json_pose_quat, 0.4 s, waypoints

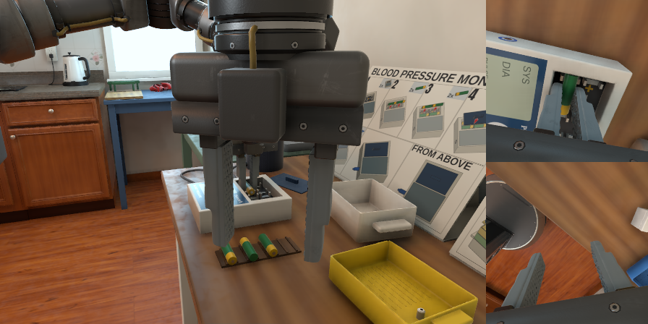R 384 -257 188, 0 0 -100, 77 -64 0, 54. L 539 154 46, 0 1 -100, 100 -7 0, 13. Camera 292 -447 310, 35 88 -32, 93 -37 -1
{"right": {"position": [0.384, -0.257, 0.188], "rotation": [0.000, 0.905, 0.426, 0.002], "gripper": 0.054}, "left": {"position": [0.539, 0.154, 0.046], "rotation": [0.001, -0.732, -0.682, -0.002], "gripper": 0.013}}

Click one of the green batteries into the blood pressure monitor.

{"right": {"position": [0.385, -0.257, 0.188]}, "left": {"position": [0.540, 0.154, 0.048], "gripper": 0.000}}
